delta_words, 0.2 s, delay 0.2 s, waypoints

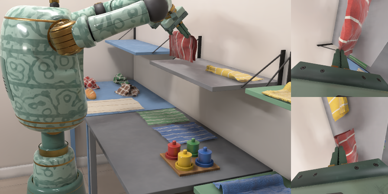R 188 119 1519, 64 73 24, -69 68 -24, 2. L 127 118 1680, 65 72 23, -68 69 -25, 2. Base. Camera 1408, 0 26 97, 100 -1 0

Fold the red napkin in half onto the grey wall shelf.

R right 59 down 3 away 19 tipaway 3 tipright 7 close 2 L right 59 down 2 away 18 tipaway 3 tipright 7 close 2 B500500500
